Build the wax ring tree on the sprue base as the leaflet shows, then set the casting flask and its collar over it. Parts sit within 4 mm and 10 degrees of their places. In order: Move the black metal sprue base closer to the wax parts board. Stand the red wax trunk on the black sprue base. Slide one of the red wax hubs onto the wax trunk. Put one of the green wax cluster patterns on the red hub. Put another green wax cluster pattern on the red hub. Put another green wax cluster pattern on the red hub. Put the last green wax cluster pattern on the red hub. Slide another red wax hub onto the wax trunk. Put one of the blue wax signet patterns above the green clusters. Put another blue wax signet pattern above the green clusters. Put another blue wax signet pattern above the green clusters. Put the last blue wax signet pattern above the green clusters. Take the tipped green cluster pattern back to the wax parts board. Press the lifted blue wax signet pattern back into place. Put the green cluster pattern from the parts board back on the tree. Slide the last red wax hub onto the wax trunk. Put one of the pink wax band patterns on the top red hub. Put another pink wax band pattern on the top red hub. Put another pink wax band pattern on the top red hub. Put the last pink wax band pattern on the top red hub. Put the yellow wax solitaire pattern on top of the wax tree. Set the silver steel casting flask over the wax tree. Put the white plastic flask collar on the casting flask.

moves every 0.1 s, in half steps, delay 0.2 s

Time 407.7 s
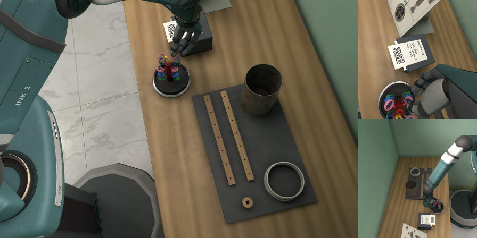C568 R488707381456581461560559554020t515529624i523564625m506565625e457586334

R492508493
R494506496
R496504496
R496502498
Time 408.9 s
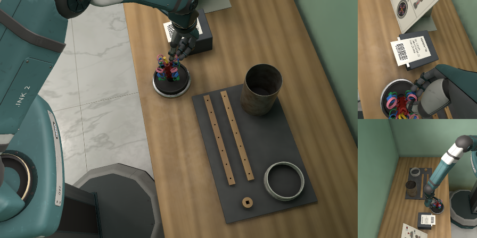C568 R487709380456581461560559554020t515529624i524565625m506564625e456586334

R502496502m500502501
R504494502
R506490504
R510488507m500499499
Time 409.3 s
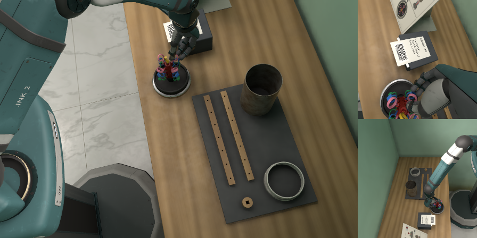C568 R487708380456581461560559554021t515529624i524565625m506566626e456586334

R509486509
R509484509
hold
hold
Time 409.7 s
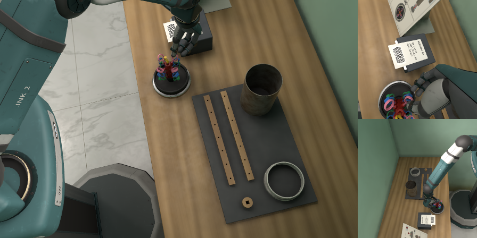C568 R489705382456581461560559554021t515529624i524565625m506564625e456586333

hold
R506488498502504498500t500487500i500512500m500513500
R512478497506510494500t500475500i500524500m500523500
R519474489511516491500t500465500i499534500m500531501
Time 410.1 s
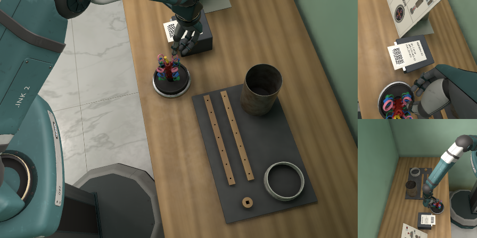C568 R490704382456581462561558554024t515527624i524567625m506566625e456585333

R522478480515522487500m500526500
R524482474519526485500
R522486472521528486500
R520490469521528486500i500501500
